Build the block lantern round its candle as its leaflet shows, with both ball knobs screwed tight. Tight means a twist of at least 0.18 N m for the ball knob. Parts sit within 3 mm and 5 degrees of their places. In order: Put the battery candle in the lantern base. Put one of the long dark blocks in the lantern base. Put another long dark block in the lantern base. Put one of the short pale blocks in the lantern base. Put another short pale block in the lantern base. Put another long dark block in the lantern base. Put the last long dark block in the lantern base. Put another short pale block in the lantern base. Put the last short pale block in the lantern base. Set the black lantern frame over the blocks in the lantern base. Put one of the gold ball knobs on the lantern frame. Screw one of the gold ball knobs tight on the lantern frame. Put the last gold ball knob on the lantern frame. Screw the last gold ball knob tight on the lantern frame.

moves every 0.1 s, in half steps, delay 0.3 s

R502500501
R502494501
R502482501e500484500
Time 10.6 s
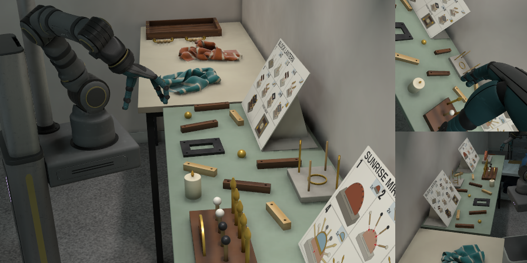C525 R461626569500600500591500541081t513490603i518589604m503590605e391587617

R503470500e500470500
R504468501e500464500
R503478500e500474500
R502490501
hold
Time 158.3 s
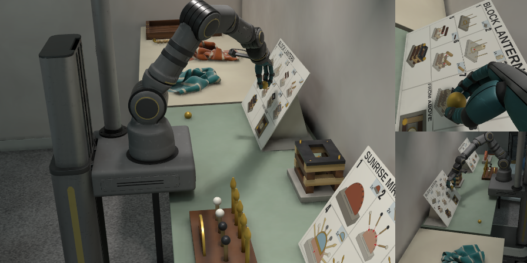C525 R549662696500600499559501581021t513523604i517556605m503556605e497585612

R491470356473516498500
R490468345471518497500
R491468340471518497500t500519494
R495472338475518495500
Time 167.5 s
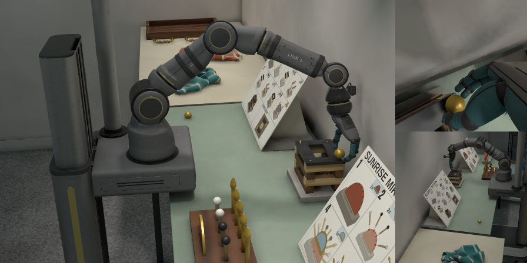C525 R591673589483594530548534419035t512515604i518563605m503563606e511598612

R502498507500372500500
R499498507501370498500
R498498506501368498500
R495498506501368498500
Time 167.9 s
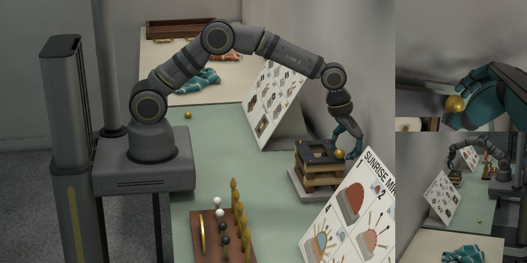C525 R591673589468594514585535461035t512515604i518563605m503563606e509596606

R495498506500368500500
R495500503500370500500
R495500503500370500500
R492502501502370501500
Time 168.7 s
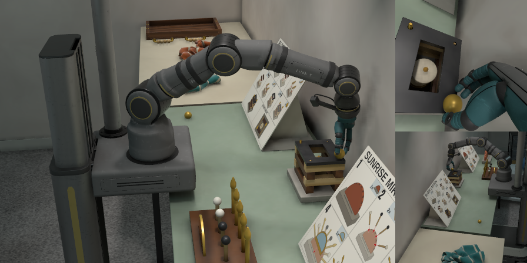C525 R590673590486594469539534585035t512515604i518563605m503563606e512603590

R498500499500476500500
R500500500
hold
hold
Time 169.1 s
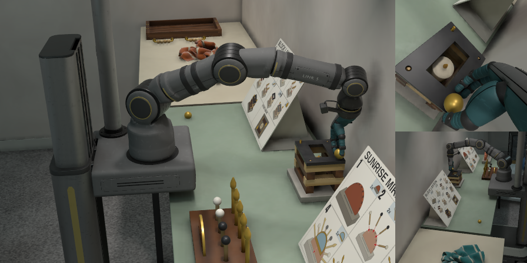C525 R589673590501594466496534594035t512515604i518563605m503563606e516609589

hold
hold
hold
R499498502
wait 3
Rt501504500i500497500m500496500
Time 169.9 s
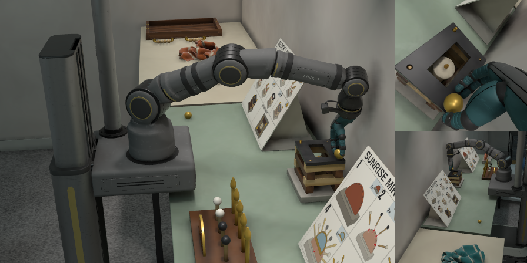C525 R589673590502594466495534594035t512515604i518563605m503563606e516610589

Rt501509500i500491500m500494500
Rt500511500i500494500m500494500
Rt500505500i500494500m500494500
Rt500503499i500497499m500498499
Rt501511497i499492498m501497498
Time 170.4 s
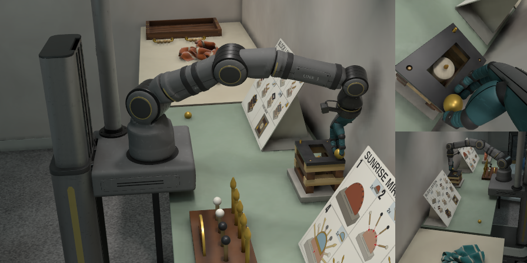C525 R589673590502594466495534594028t513518605i518559606m503559606e516609589

Rt502519494i499489496m501495497
Rt502521493i499488496
R500500500500504500500t502521493i499487496m500494498
R502500501500522500500
R503500503500546500500
R506500502500580500500i500487496
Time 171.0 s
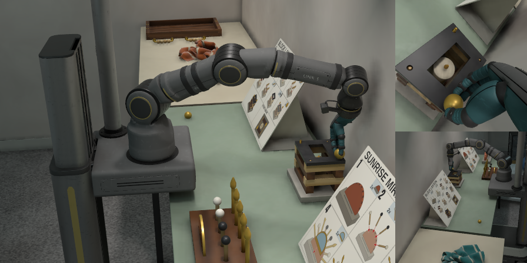C525 R589673590502594466495534594021t513522604i518555605m504555605e516609589

R509500502500606500500
R508500499500624500500
R508500499500630500500
R508500496500630500500
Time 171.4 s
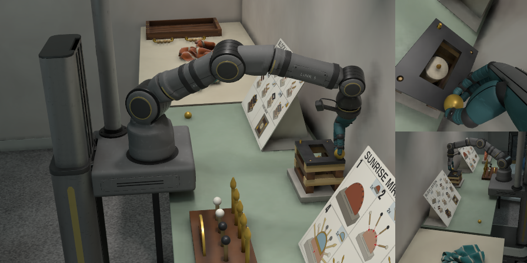C525 R589673590491594467524534591020t512522604i518554605m503555605e514607589

R507500495500630500500
R505500494498630499500t506521493i499489496
R505500494498630499500
R504500493498632499500
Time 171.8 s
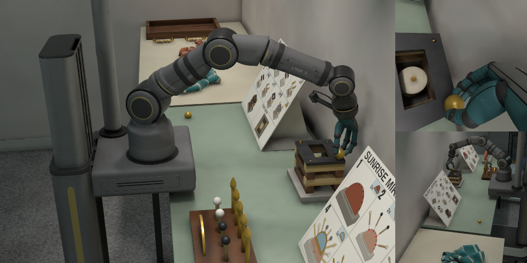C525 R590673590472594480575534557020t510522604i518554605m503555605e510600592

R501500493500632500500
R499500494500632500500
R497500495499626502500
R498500496499608502500
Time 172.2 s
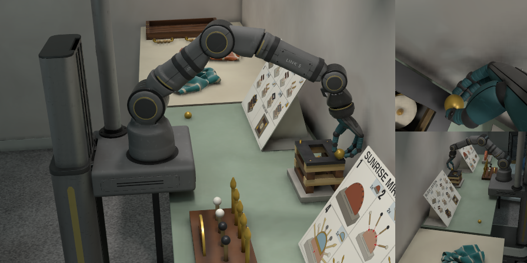C525 R591673589467594508591534479020t511522604i518554605m503555605e509595601

R498500499499584502500
R500500500499552502500
hold
hold
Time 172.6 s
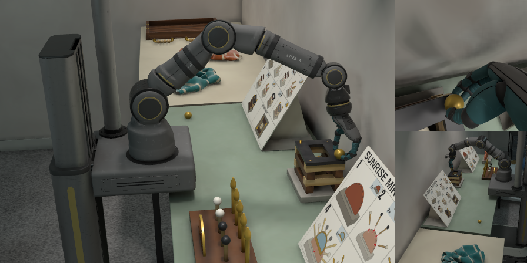C525 R591673589480594528555535424020t511522604i518554605m503556605e510597609

Rt507520494i499487496
hold
Rt505515496i499490497m500495499
R502500504500498500500t501505499i499497499m500498500
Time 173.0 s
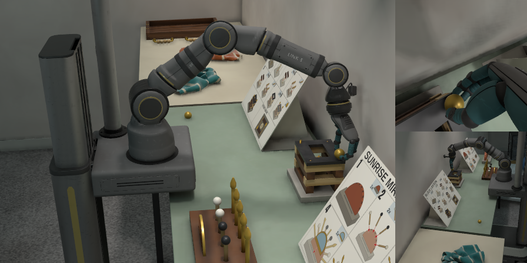C525 R591673588485594531541534416020t511523604i518554605m503556605e511598612

Rt499500500i500501500m500501500
Rt500499500i500501500
R500502503t500498500i500501500m500502500
Rt500498500i500502500m500502500
Rt500494500i500506500m500505500
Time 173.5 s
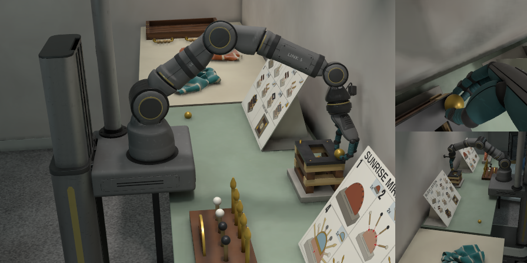C525 R591673589485594531542534416022t511522604i518556605m503557605e511598612

Rt501495500i500507500m501506500
Ri499504500
Rm501501500
R500498497500496500500t501500500m500499500
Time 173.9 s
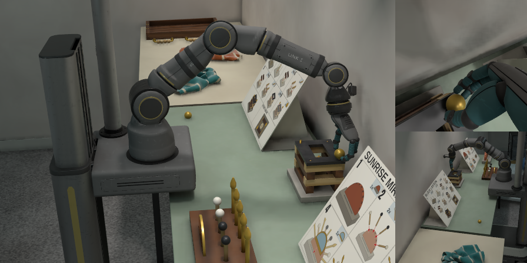C525 R591673589485594531542534416031t511517604i518560605m503561605e511598612

R500498500500478500500
R502498501500454500500
R503498503500420500500
R503496505500394500500
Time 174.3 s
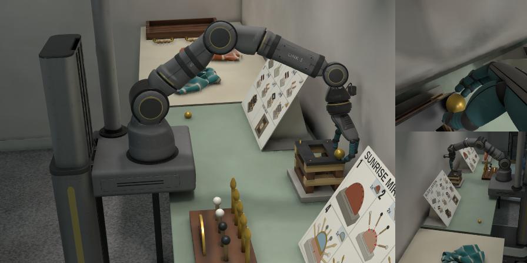C525 R591673589484594530543534417035t512515604i518563605m504564605e511598612

R502496507500378500500
R501496508500372500500
R499498507501370498500
R499498507501368498500
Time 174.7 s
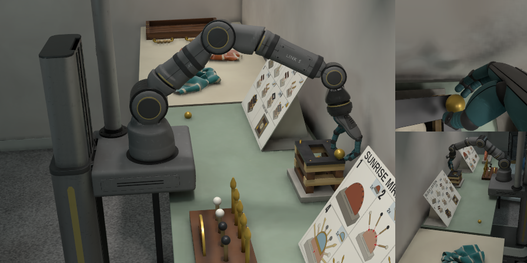C525 R591673589471594520577535446035t513516604i518563605m503563605e509596608

R498500506501368498500
R495500506500368500500
R493500505502370501500
R492500504502370501500
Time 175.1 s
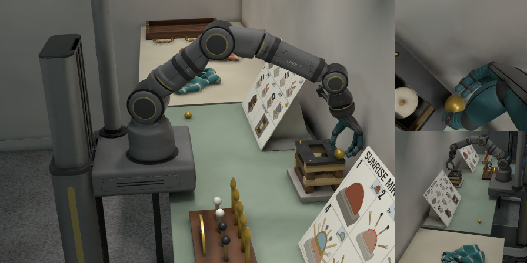C525 R590673590466594494593534515035t513516604i518563605m503563605e509596598

R492500501502370501500
R493502499500372500500
R493502499500390500500
R494502498500416500500
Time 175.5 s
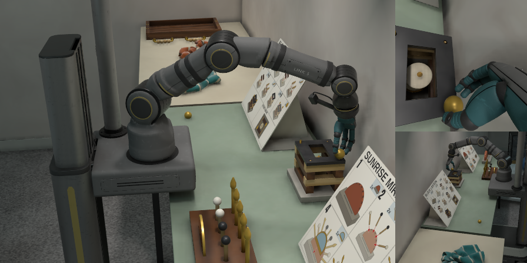C525 R590673591480594472555534576035t513516604i518563605m503563605e511601591

R497502497500450500500
R498500499
hold
hold
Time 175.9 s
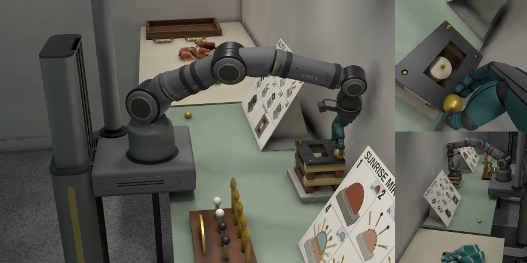C525 R589673590498594466504534594035t513516604i518563605m503563605e515608588

R500498500500500500500
Rt500502500i500497500m500497500
Rt500508500i500491500m500491500
Rt500502500i500498500m500499500
Rt501508499i500495499m500498499
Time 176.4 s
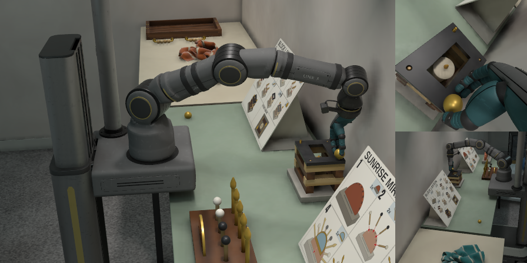C525 R589673590502594466495534594035t513516604i518563605m503563605e516609589

Rt501515496i500492497m500497498
Rt502520494i500489496m500494498
R499500502502504501500t501516496i500492498m500496499
R502500501500522500500t502517495i499491498
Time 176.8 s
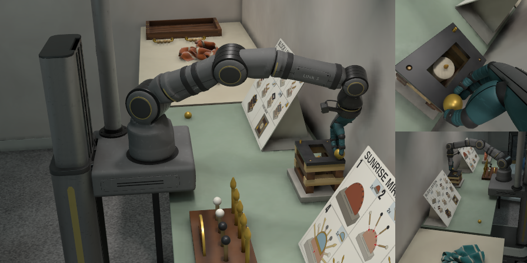C525 R589673590502594466495534594025t513520604i518557605m503559605e516609589

R503500503500546500500
R506500502500580500500t502520494i499489497m500495499
R507502501500606500500m500494499
R508502499500622500500
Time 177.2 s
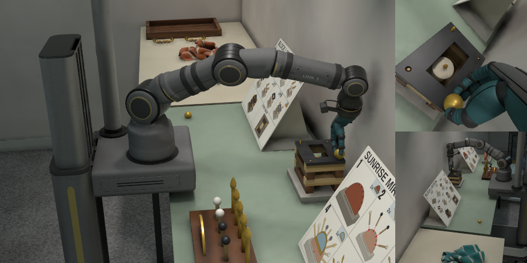C525 R589673590500594466498534594021t512522604i518555605m503556604e516609588

R510502498500628500500t503520494
R508502496500630500500
R508502494498632499500
R506502492498632499500
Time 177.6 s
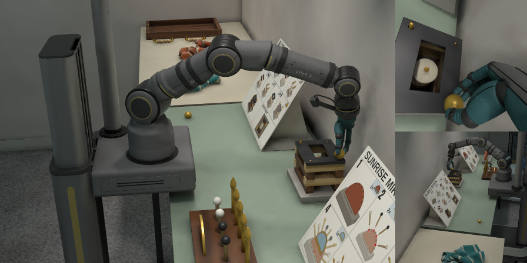C525 R590673590482594470547535581020t511522604i517555605m503555604e512603590

R505502494498632499500
R504502493500630500500
R501502493500630500500
R499502492498630499500t506520494m501495498
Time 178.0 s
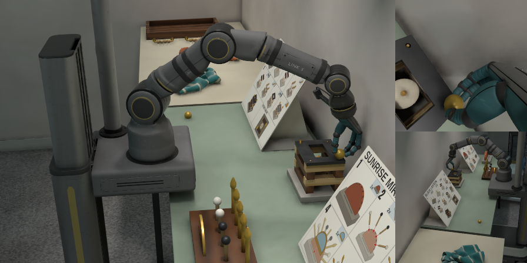C525 R590673590466594494593535515020t511522604i517554605m503555605e509597596

R498502493498628499500
R497502495497610500500
R500500497499586502500
R500502500499552502500
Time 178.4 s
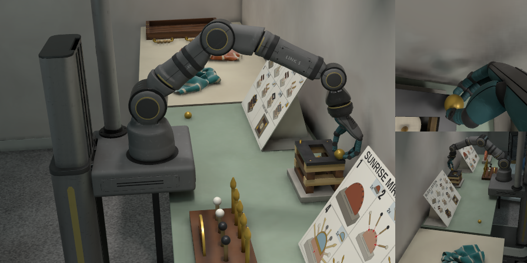C525 R591673589472594520577535446020t511522604i517555605m503556605e509596605

hold
hold
hold
hold
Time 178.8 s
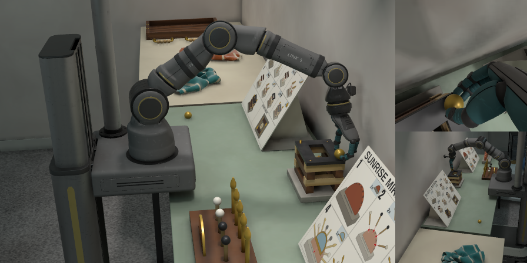C525 R590673588484594531543534416020t511523604i517555605m503556605e511598611

Rt503510498i500494499m500497499
Rt501500500i500499500m500499500
Rt500499500i500501500m500501500
Rt500499500i500502500m500502500
Rt500499500i500502500m500503500
R500500500t500498500i500503500m500503500
Rt501494500i500505500m500505500
